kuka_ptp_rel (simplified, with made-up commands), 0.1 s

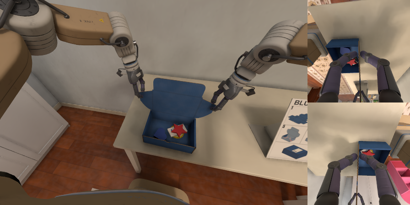R joints 114 15 -126 73 -55 36 -25, 495 -168 978, 1 21 -98, -100 2 0, 4, tips 0 -11 146, 0 9 147. L joints 114 13 -127 69 -55 38 -29, 500 171 977, 0 -21 -98, 100 -1 0, 5, tips 0 11 146, 0 -11 146. Torso joints 503. Base. Camera 103 20 1376, 66 15 -74, 22 -98 0

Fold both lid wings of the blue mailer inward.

R: PTP_REL {A1 -0.20, A2 1.18, A3 1.79, A4 2.44, A5 -1.07, A6 -2.24, A7 4.55}
R: GRIP(0.0)
R: SET_thumb({thumb_x 0.0, thumb_y 2.2, thumb_z 0.0})
R: SET_index({index_x 0.0, index_y -1.6, index_z 0.1})
L: PTP_REL {A1 -0.37, A2 1.12, A3 1.55, A4 1.39, A5 -1.02, A6 -1.23, A7 3.83}
L: GRIP(0.6)
L: SET_thumb({thumb_x 0.0, thumb_y -1.3, thumb_z 0.0})
L: SET_index({index_x 0.0, index_y 2.2, index_z 0.0})
